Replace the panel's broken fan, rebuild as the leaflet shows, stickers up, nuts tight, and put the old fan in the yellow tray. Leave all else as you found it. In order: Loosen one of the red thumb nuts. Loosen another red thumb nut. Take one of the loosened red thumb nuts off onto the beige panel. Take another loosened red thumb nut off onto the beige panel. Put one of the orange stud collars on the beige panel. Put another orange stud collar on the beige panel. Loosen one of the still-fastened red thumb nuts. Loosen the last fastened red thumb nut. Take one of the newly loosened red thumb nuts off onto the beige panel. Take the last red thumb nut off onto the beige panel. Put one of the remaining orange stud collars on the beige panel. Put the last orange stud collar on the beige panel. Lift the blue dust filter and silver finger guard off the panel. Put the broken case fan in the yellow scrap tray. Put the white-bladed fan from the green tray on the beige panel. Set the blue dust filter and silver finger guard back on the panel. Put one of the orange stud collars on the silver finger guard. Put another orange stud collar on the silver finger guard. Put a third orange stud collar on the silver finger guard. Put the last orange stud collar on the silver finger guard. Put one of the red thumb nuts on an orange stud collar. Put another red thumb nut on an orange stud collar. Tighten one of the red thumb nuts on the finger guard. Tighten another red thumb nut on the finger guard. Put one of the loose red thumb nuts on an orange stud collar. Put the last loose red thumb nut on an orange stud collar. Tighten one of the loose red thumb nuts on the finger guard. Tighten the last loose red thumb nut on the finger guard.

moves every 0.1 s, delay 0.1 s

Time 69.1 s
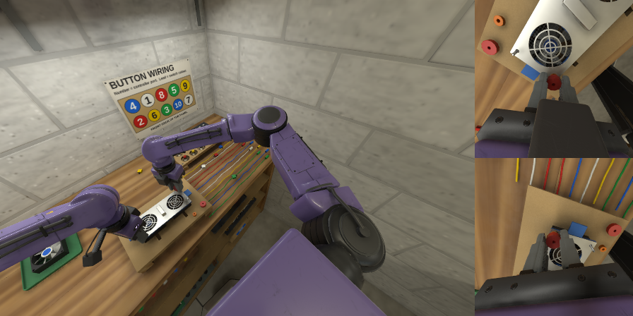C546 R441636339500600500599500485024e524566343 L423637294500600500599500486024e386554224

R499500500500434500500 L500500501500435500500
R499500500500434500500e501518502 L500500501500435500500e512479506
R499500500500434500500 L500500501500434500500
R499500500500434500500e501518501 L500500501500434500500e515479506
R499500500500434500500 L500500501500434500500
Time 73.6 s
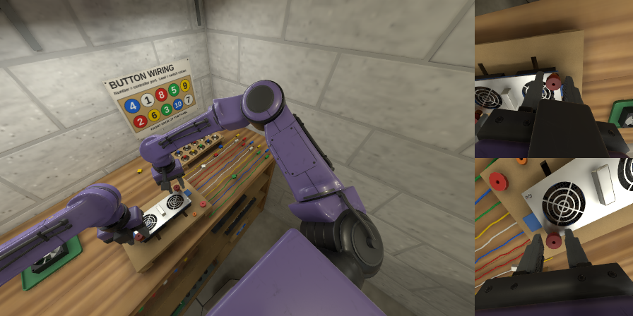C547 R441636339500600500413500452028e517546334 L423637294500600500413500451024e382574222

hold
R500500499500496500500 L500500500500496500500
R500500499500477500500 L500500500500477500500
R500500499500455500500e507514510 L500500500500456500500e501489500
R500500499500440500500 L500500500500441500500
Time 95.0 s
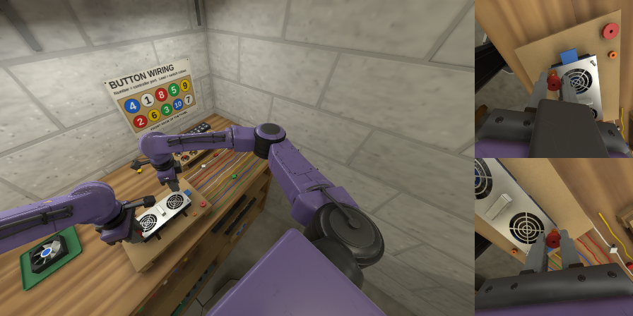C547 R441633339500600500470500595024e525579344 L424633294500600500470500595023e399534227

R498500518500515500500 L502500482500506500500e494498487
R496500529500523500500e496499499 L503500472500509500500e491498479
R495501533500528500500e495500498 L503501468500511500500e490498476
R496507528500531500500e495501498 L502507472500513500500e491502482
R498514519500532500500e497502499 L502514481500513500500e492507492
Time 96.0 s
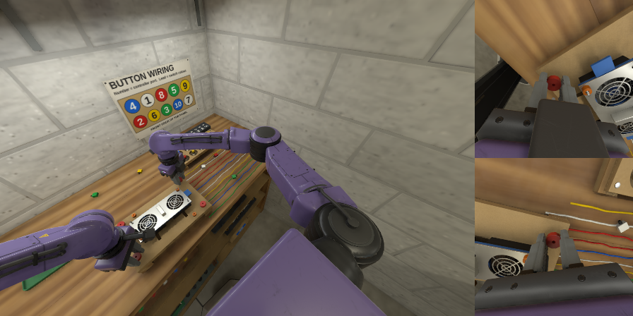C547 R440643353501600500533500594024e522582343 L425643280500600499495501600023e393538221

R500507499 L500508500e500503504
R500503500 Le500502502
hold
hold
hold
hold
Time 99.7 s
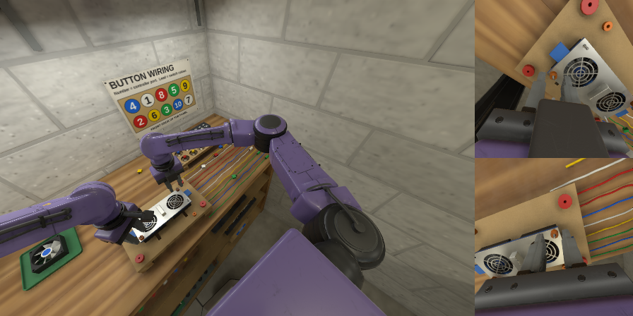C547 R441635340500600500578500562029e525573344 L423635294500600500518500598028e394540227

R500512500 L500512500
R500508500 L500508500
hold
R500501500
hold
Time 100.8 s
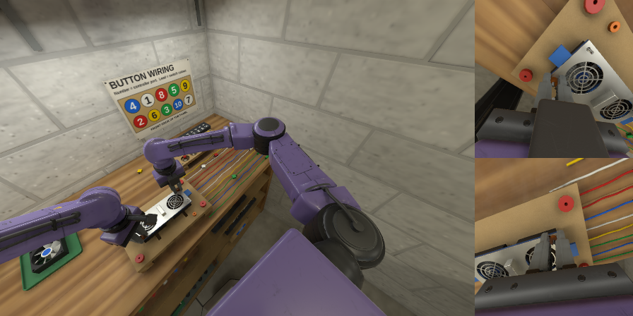C547 R441639340500600500578500562013e524574344 L423639294500600500518500598012e394541228

R500488500 L500488500
R500483500e500494500 L500483500e500495493
R500484499e500495500 L500484500e499496493
Re500498500 L500490500
hold
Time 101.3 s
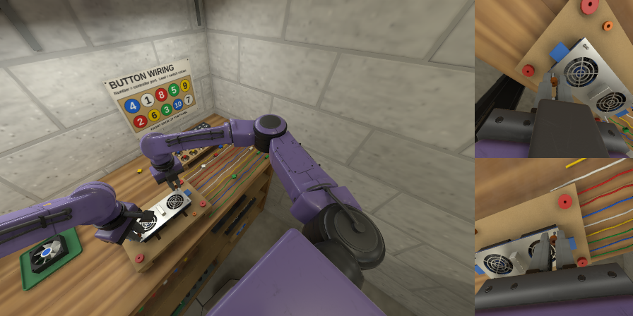C547 R441633340500600500578500562013e525572344 L423634294500600500518500598012e394539226

hold
hold
hold
R488499507500509500500 L513500493500504500500
R477501513500519500500 L524501487500508500500
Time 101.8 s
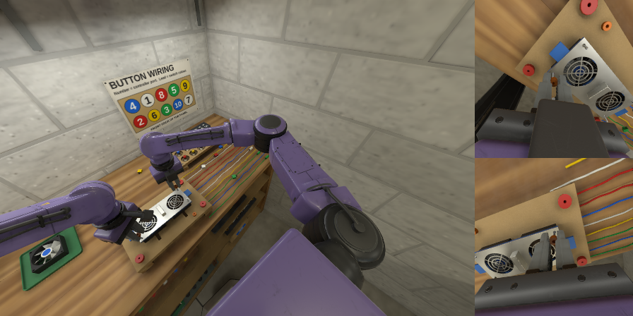C547 R441633339500600500579500562013e525572344 L423633294500600500518500598012e394539226

R471506516501530500500 L529507484500512500500e503498503
R474514513501535500500 L525514486500514500500e500504506
R483524509501535500500 L516525491500514500500e498512510
R492531504500529501500 L508530496500512500500e497516513
R498530502501519501500 L502529499500507500500e497516511
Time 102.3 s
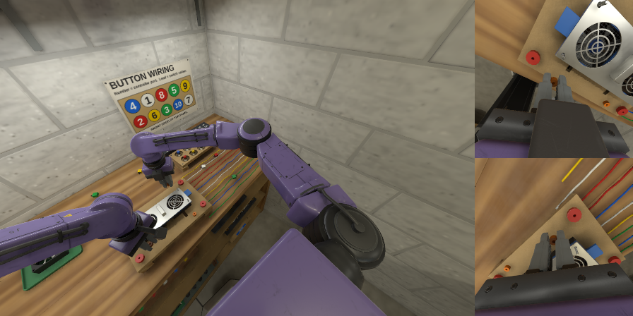C546 R431639345501600500598499520013e514572340 L434639289500600500536500593012e395539228

R500522500 L501522500
R500513500 L500514500
R501508499500500500500 L500507499
L500503500
hold
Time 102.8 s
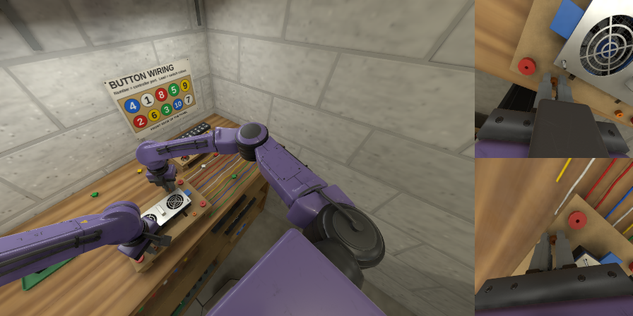C547 R431647345500600500600500509013e513575339 L434647288500600500540500592012e395544232

hold
hold
R500500500500500500515 L500500500500500500516
hold
hold
R500500500
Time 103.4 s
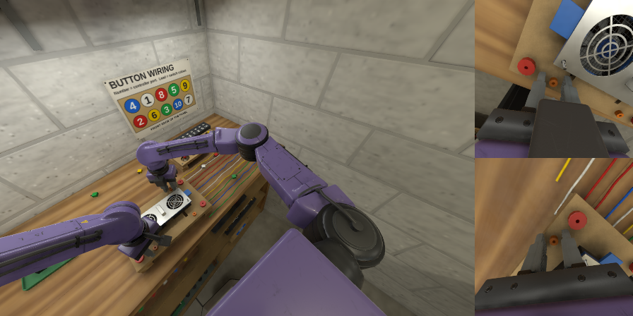C547 R431647345500600500600500509028e513576339 L434647288500600500540500592028e395544232

R500498500 L500498499
R500489500 L500489499
R500478500500501500500 L500478500
R500470500500505500500e502487501 L500470500e500487487
R500468499500511500540 L500468499500501500540e499488486
R500471496500518500540 L497467499500503500540e498489484
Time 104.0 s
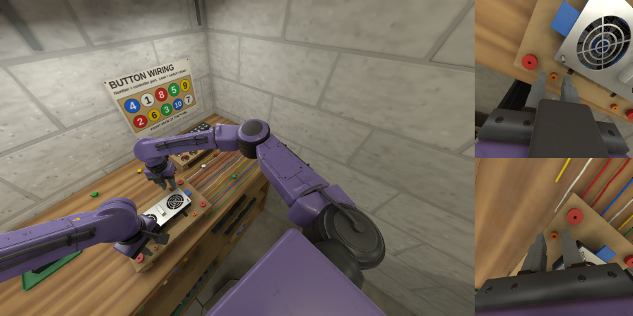C547 R431641345500600500600500507028e514572339 L434641288500600500540500592028e395541229

R500475492500522500540 L492468497500506500540e497490481
R502483480500525499536 L478474491500509500526e490497471
R502489469500525499500 L463481485500511500500e483504462
R502495460500525500500 L451490480499512500500e479512457
R502498457499525500500 L446496478499512500500e480515456
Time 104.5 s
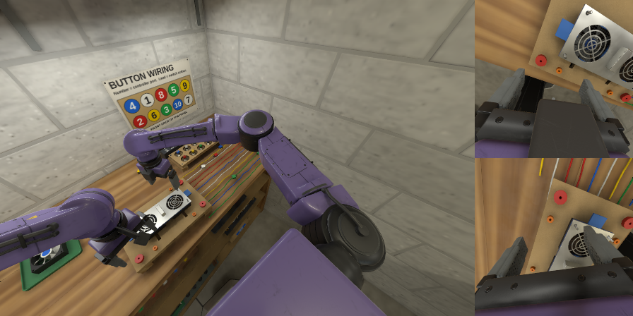C547 R431631339500600500597500474094e514565339 L427628285500600501549500587094e391538217

R503500457499526500500 L444500477499513500500e482519457
R503500460499525500500 L446501479500512500500e486519459
R503501466500521500500 L455501482500510501500e490516467
R502503475500516499500 L466501486500508501500e494512476
R501503484500510499500 L478500491499505501500e497507487
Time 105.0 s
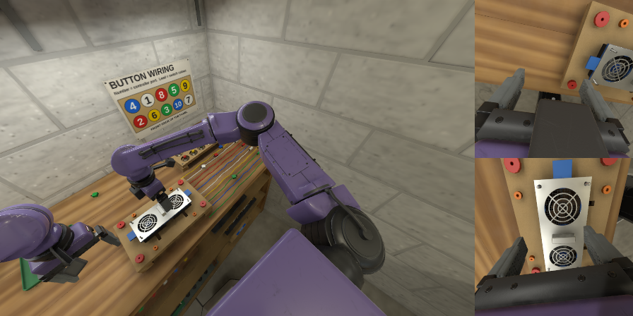C547 R432631320500600501578501438094e512557336 L402627276501600501565499576094e384547197

R501503492499506500500 L487501495499503501500
R501501497 L494500499
hold
L500499500500500500500
hold
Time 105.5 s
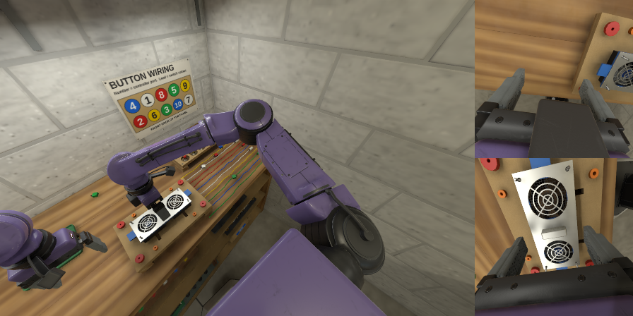C547 R432632317500600500573500432094e512557336 L398627274500600500568500573094e383548195

hold
R500517500
R500533500
R500536500
R500526500
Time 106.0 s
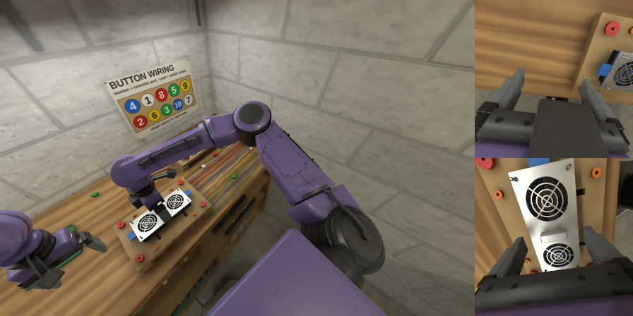C547 R432637317500600500573500432094e511559336 L398627274500600500568500573094e383548195

R500514500
R500508500e499507501
Re500505501
hold
hold
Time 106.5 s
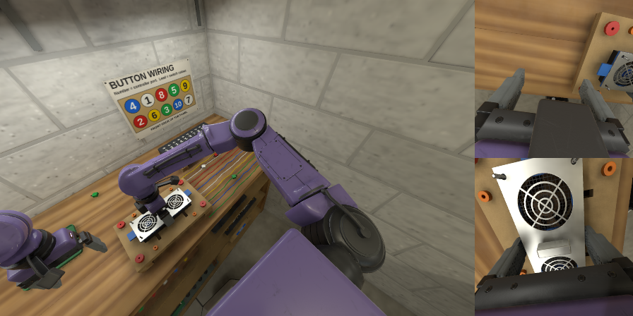C547 R432644317500600500573500432094e509563336 L398627274500600500568500573094e383548195

R500500500500500500460
R500500500500500500460 L500500500
R500500500500500500460
R500500500500500500490
R500499500500500500490
R501497500500500500490
R501493500
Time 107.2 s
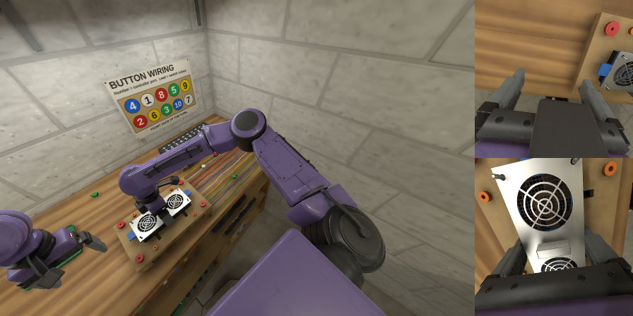C547 R432644317500600500573500432087e510563336 L398627274500600500568500573094e383548195

R500488500
R500483500
R500480500
R500479500
R500484499
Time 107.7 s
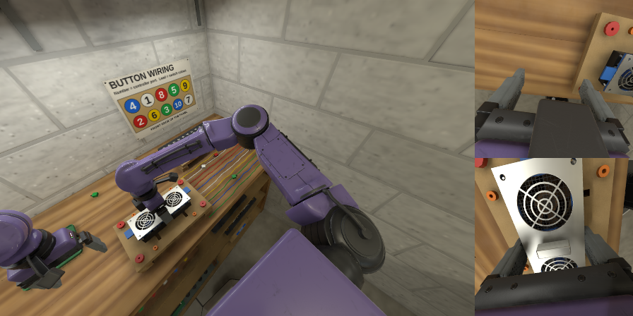C547 R432639317500600500573500432087e511560336 L398627274500600500568500573094e383548195

R500490500
hold
R500498500
Re500503501
hold
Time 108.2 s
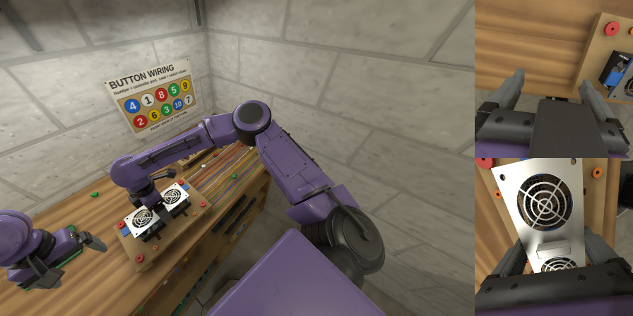C547 R432635317500600500573500432087e511558336 L398627274500600500568500573094e383548195

hold
hold
R505494504
R512490509
R522489517
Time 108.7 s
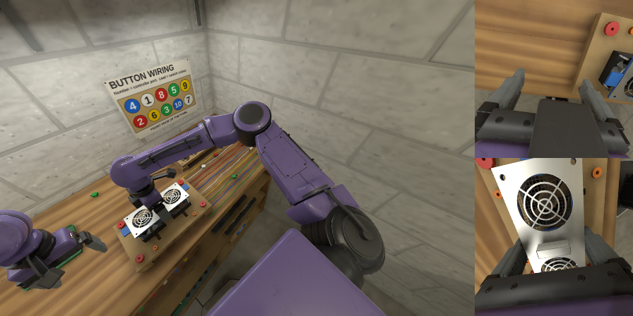C547 R433634317500600500573500432087e513557337 L398627274500600500568500573094e383548195

R529493524 L502500502
R534497528e535499514 L509501510
R535499529e537503514 L518501521
R535500529e537503512 L528502533
R535500529e537503510 L534503541
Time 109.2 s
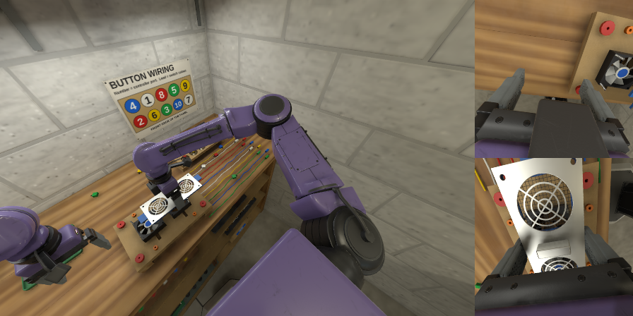C546 R446632328499600500573500432087e529557343 L401628279500600500568500573094e384546203

R535500529e537503508 L539503546
R535499528e537503506 L540503547
R535499528e536504504 L540503548
R535499528e536504502 L540504547
R535500528e535506501 L540504548
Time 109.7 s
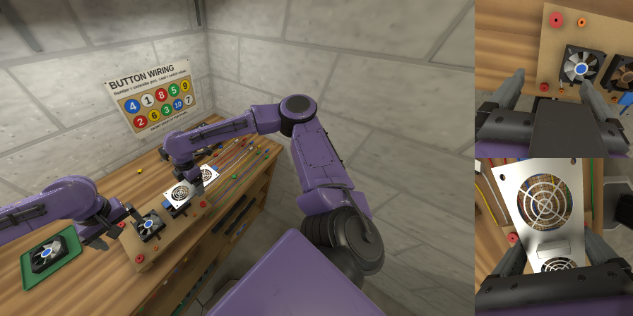C547 R460632340499600500573500432087e542558345 L416629297500600499568501573094e390544223

R534499528e534507500 L540503548
R534499528 L540503548
R533499527 L538503546e533513543
R529500523 L533502539e529514535
R522500518 L525502529
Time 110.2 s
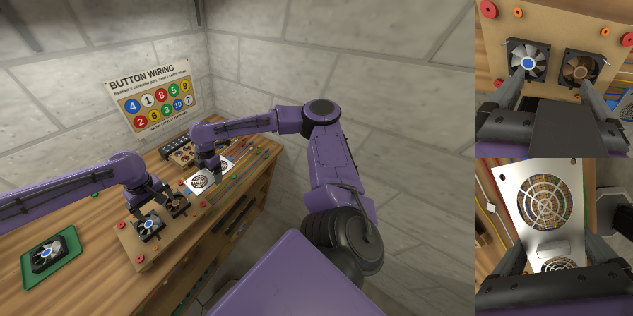C547 R476632352499600500573500432087e558561344 L434631318500600499568501573094e404547245

R513499511 L515501518
R507499506 L507500510
L502500504
hold
hold
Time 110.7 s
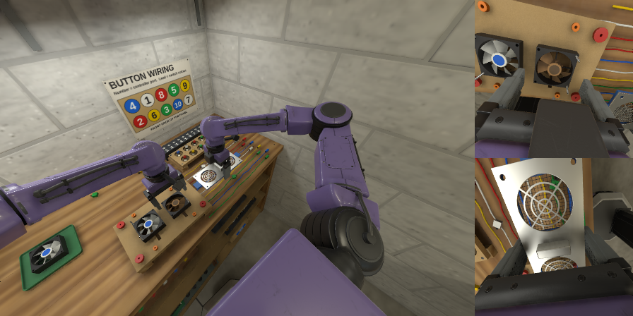C547 R482632358500600500573500432087e564562344 L442631327500600500568500573094e411550253

hold
L500510500
L500520500
L501528500
L500527501e499516506
L500524500
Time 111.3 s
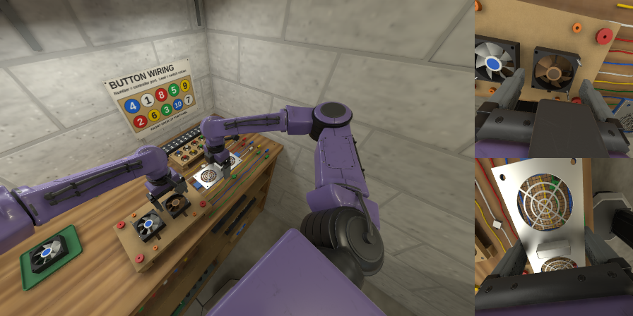C547 R482632358500600500573500432087e564562344 L442637327500600500568500573094e411553254

L500519500
L500513499
L501508499
hold
L500501500
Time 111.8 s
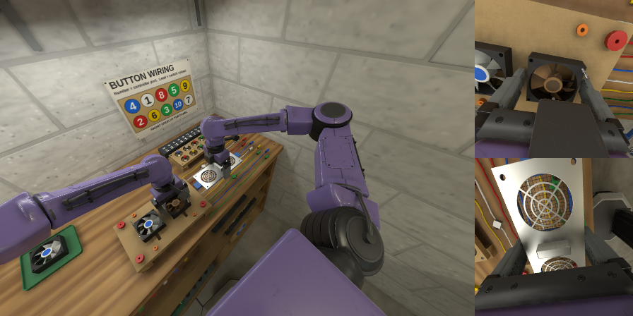C547 R482632358500600500573500432087e564562344 L442645327500600500568500573094e411557256

hold
L500500500500500500460
L500500500500500500460
L500500500500500500460
L500499500500500500490
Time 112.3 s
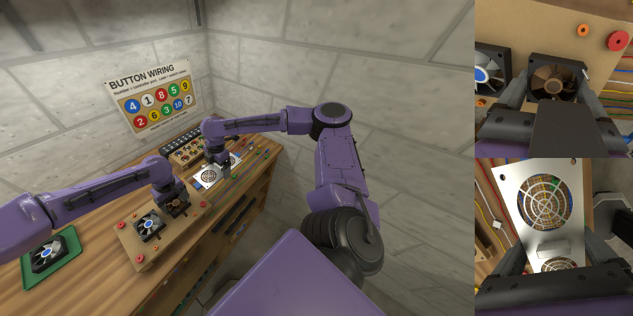C547 R482632358500600500573500432087e564562344 L442646327500600500568500573079e411558256

L500497500500500500490
L500494500500500500490
L500488500
L500482499
L501476499
L500472499e499488495
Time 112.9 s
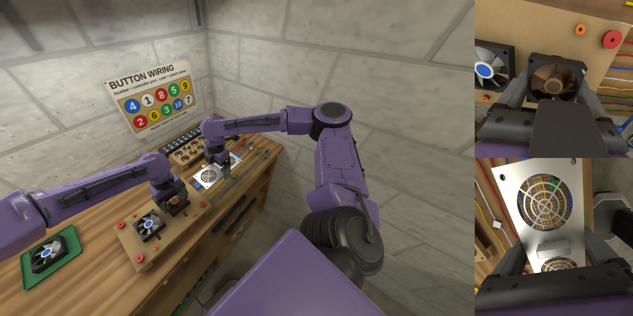C547 R482632358500600500573500432087e564562343 L442640327500600500568500573079e411554254

L500473500e499490495
L500478500
L500485500
L500491500
L500495500
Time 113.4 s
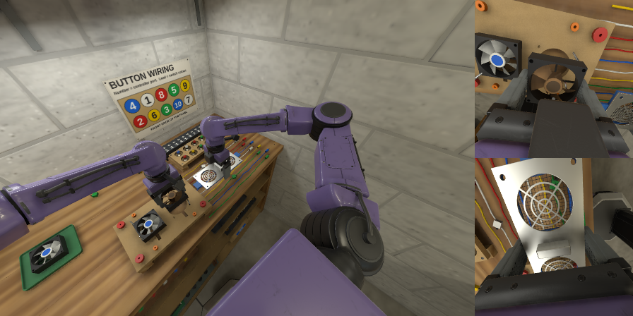C547 R482632358500600500573500432087e564562344 L442631327500600500568500573079e411551253

hold
hold
hold
L494496493500503500500
L487493484500506500500
L477493472500509500500e474492474
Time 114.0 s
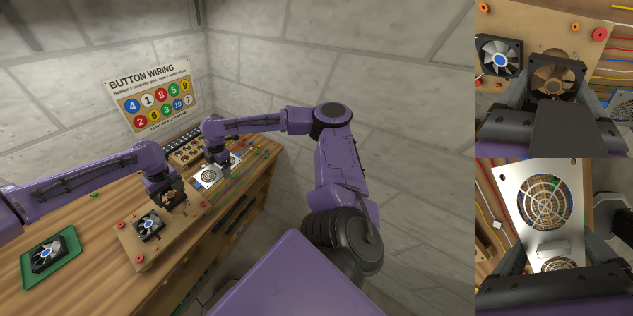C547 R482632358500600500573500432087e564562343 L441630326500600500569500572079e411550252

L469496462500510500500e467493466
L462498455500512500500e463495458
L459499451499512500500e463496453
L459499450499513500500e465499449
L459500449499513500500e469502447
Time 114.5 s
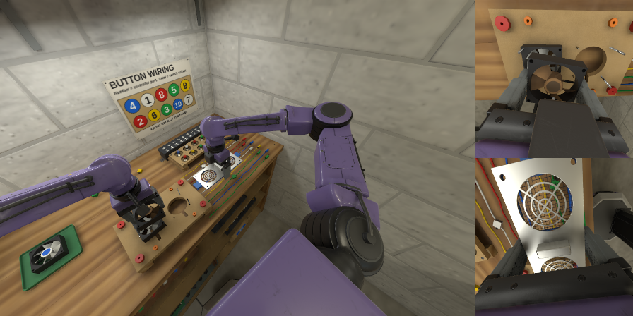C547 R482632358500600500573500432087e564563344 L426628308500600501581499559079e397547236

L459500449499513500500e473504445
L459500449499512500500e476508443
L459500449499512500500e480511442
L459500450499512500500e484513440
L458500449499513501500e488517439
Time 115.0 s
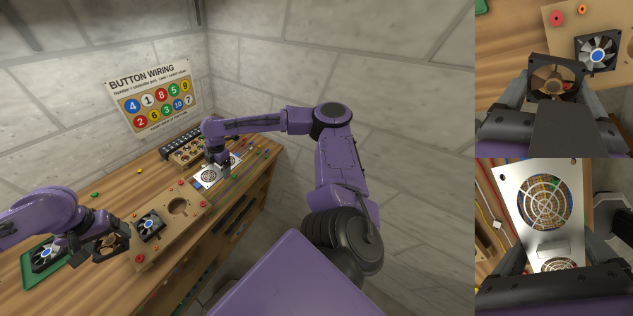C547 R482632358500600500573500432087e564562344 L407628286501600501591499542079e384549211

L458500450499513501500e492521439
L458500449499513501500
L459500449499512500500
L459500449499512500500
L458501450499512500500
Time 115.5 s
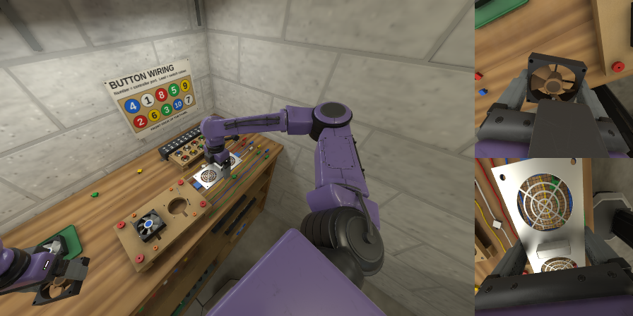C547 R482632358500600500573500432087e564562344 L389628264501600501597499524079e381558183

L458500450499513501500
L458500450499513501500
L459500449499513501500
L458501449498512501500
L458500449498512501500
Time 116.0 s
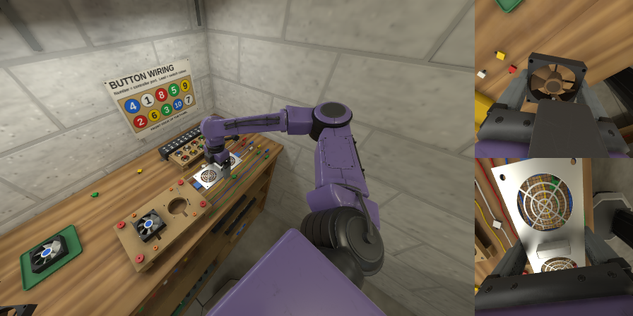C547 R482632358500600500573500432087e564562344 L370628242500600501600500504079e387572161

L458500449499512500500
L458500449499512500500
L458500449499512500500
L458500449499513501500
L458500449499513501500
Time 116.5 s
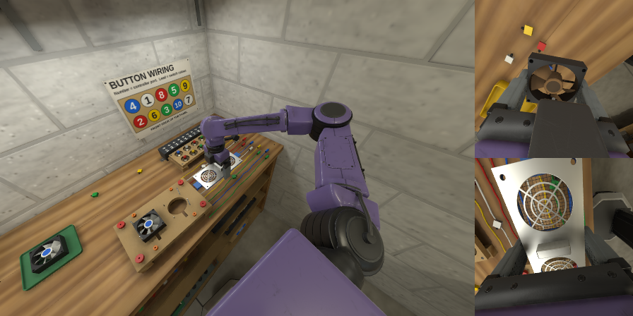C547 R482632358500600500573500432087e564562344 L352629220501600501599499485079e396585150

L458500449499513501500
L458500449499512501500
L458500449499512501500
L458500449499512501500
L458502449499512500500
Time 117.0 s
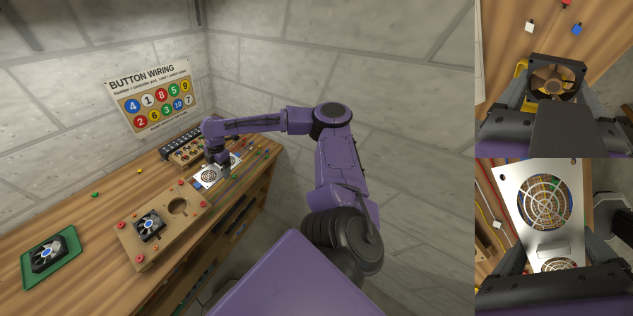C547 R482632358500600500573500432087e564562344 L333629197500600501594500466079e399589147

L459505450499512500500
L462513453500513501500
L466520459500512501500
L477524471499510502500
L486522483499508502500
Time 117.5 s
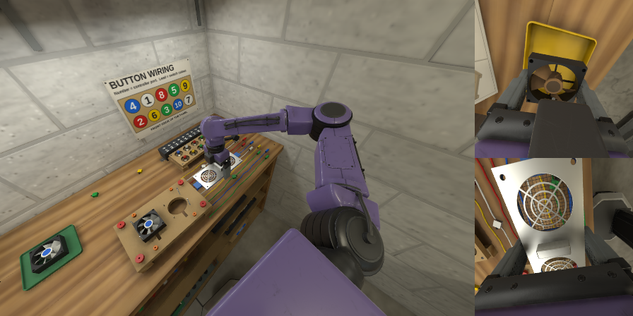C547 R482632358500600500573500432087e564562344 L316634177501600501586499449079e396586150

L494516493
L497509497500503501500
hold
L500501499500501500500
hold
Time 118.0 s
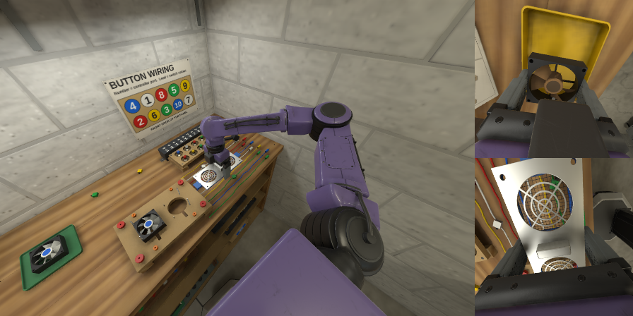C547 R482632358500600500573500432087e564562344 L314640174500600500582500443079e395585151

hold
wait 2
L503504501
L506508503500499500500
L508511503
L507513503
